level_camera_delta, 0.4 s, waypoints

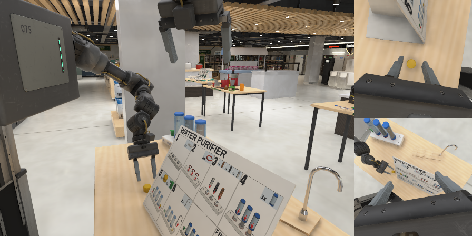R 47 -7 486, 22 86 46, 91 0 -42, 110. L -115 420 729, 18 87 -47, -94 0 -35, 49. Base. Camera 480, 0 26 97, 100 0 0

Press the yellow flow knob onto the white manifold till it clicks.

R500500500500500500500 L500508500500500500500 B500500500
